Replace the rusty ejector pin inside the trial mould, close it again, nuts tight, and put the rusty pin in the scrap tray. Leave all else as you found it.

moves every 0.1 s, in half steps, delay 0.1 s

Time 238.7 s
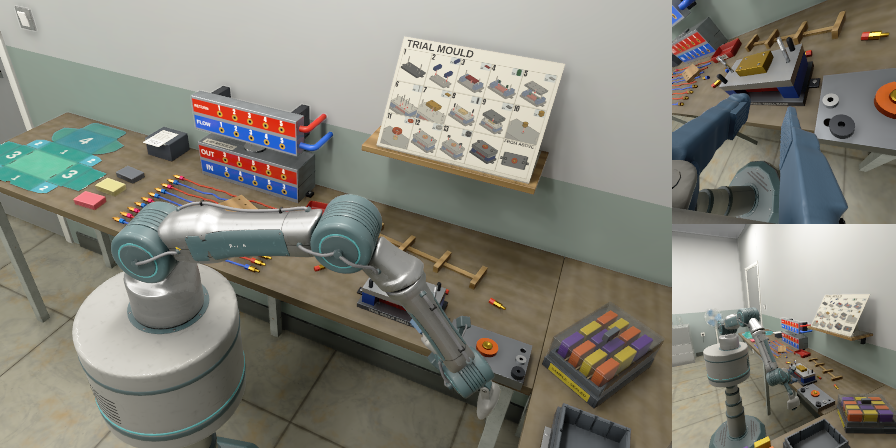C537 R563746469493552585574560470042e507643430

R540536441532548536500
R544538445534546534500
R547542449536542534500
R549542455538540534500
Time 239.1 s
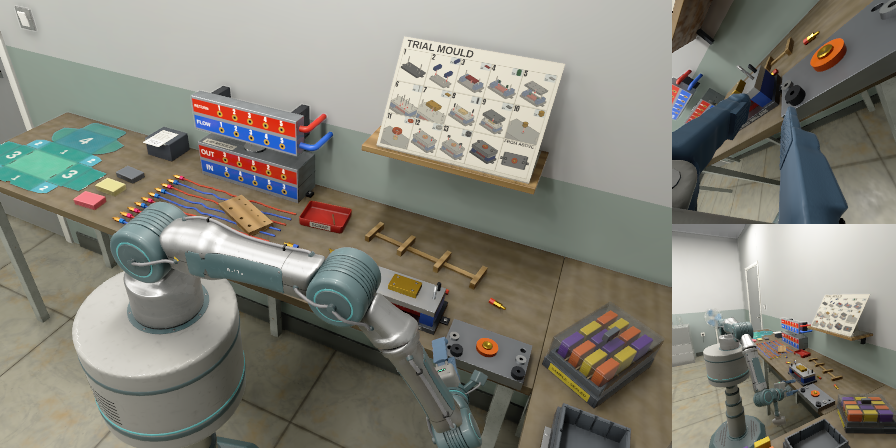C537 R573755454518529594537587467042e506663418

R550538463538536534500
R546532473538532530500
R537524487534526524500
R528516500525520518500
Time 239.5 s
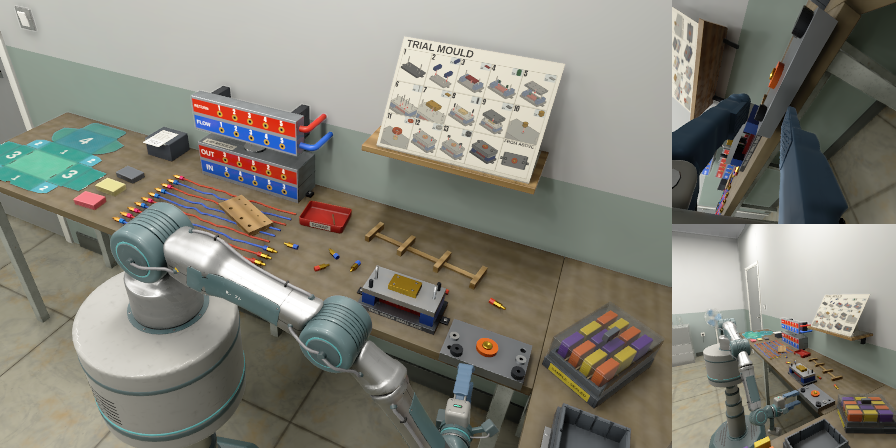C537 R583763446536511593510598485042e503687414

R519504513515510511500
R511500519
R505496514
hold
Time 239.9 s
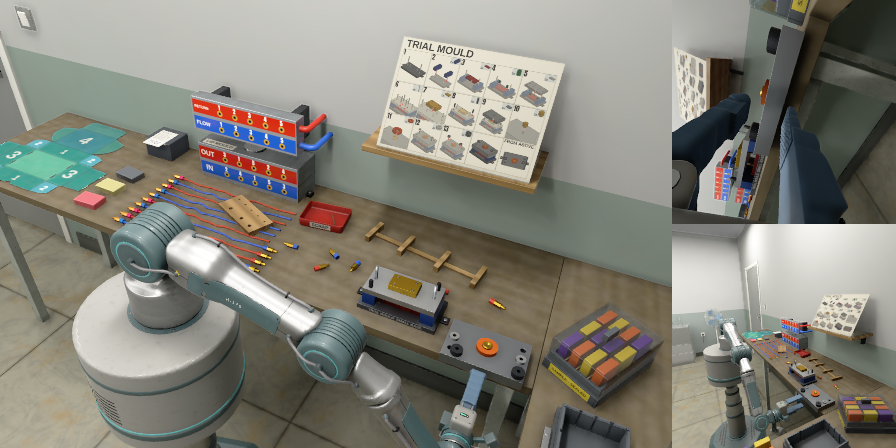C537 R589767447545500589498600501042e502695417

hold
hold
hold
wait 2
R505496516
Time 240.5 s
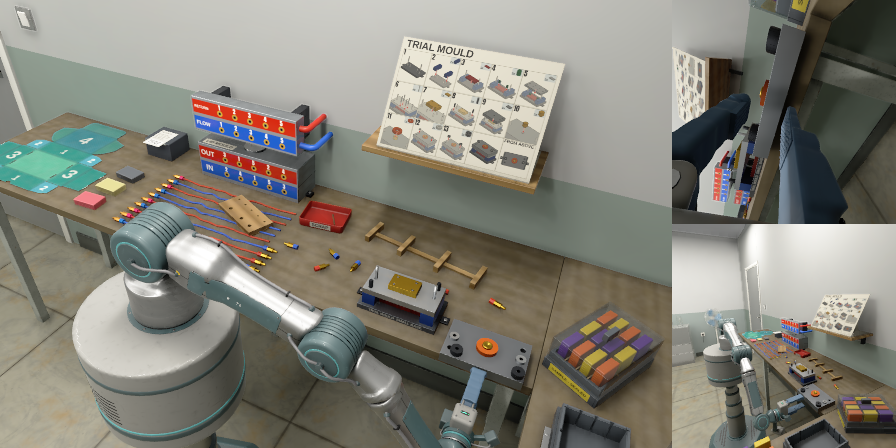C537 R589767447545501589498600500042e502695417

R512496527498500498500
R512496529
R507494522
R505494520
